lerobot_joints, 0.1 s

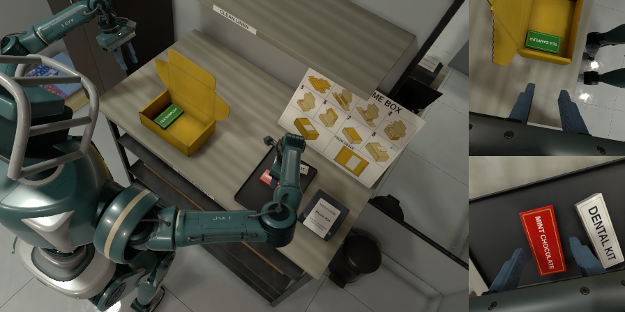R joints 100 61 -117 81 -82 73 -68, 494 -427 48, 0 -1 -100, 100 -9 0, 66. L joints 82 42 -61 83 -80 100 -55, 515 196 212, -5 -37 -93, -99 14 -1, 36. Torso joints 396. Base. Camera -111 -486 1095, 49 19 -85, 50 -86 9
{"right_j1.pos": 100.0, "right_j2.pos": 61.2, "right_j3.pos": -116.8, "right_j4.pos": 80.9, "right_j5.pos": -82.4, "right_j6.pos": 73.4, "right_j7.pos": -67.6, "right_grip.pos": 60, "left_j1.pos": 81.6, "left_j2.pos": 42.5, "left_j3.pos": -61.0, "left_j4.pos": 82.9, "left_j5.pos": -80.4, "left_j6.pos": 100.2, "left_j7.pos": -55.5, "left_grip.pos": 33, "t1.pos": 395.8, "forward.pos": 0.0, "left.pos": 0.0, "turn_left.pos": 0.0}

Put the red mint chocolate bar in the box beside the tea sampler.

{"right_j1.pos": 97.8, "right_j2.pos": 60.3, "right_j3.pos": -118.0, "right_j4.pos": 79.9, "right_j5.pos": -82.4, "right_j6.pos": 70.2, "right_j7.pos": -67.7, "right_grip.pos": 60, "left_j1.pos": 81.7, "left_j2.pos": 42.4, "left_j3.pos": -61.0, "left_j4.pos": 82.8, "left_j5.pos": -80.3, "left_j6.pos": 100.3, "left_j7.pos": -55.5, "left_grip.pos": 33, "t1.pos": 394.4, "forward.pos": 0.0, "left.pos": 0.0, "turn_left.pos": 0.0}
